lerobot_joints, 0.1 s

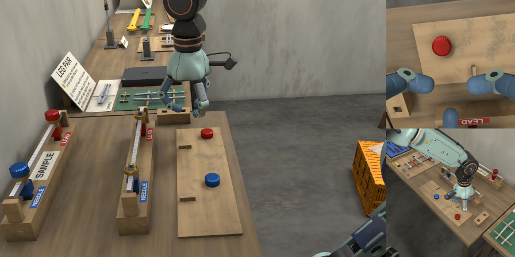R joints 28 28 95 6 48 -74, 438 -247 81, -1 0 -100, 74 67 -1, 40, tips 0 -28 133, 24 14 132, -24 14 133. Torso joints 218. Camera 617 491 477, -21 -84 -50, -97 26 -3
{"j1.pos": 28.3, "j2.pos": 28.1, "j3.pos": 95.4, "j4.pos": 6.0, "j5.pos": 48.0, "j6.pos": -73.9, "grip.pos": 28, "thumb_x.pos": 0.0, "thumb_y.pos": -28.0, "thumb_z.pos": 132.9, "index_x.pos": 24.0, "index_y.pos": 13.9, "index_z.pos": 132.4, "middle_x.pos": -23.9, "middle_y.pos": 13.7, "middle_z.pos": 132.6, "t1.pos": 217.9}

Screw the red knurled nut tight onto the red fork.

{"j1.pos": 29.8, "j2.pos": 27.1, "j3.pos": 102.0, "j4.pos": 6.8, "j5.pos": 42.6, "j6.pos": -93.0, "grip.pos": 27, "thumb_x.pos": 0.0, "thumb_y.pos": -27.9, "thumb_z.pos": 133.0, "index_x.pos": 23.7, "index_y.pos": 13.7, "index_z.pos": 132.3, "middle_x.pos": -24.1, "middle_y.pos": 13.7, "middle_z.pos": 132.5, "t1.pos": 217.9}
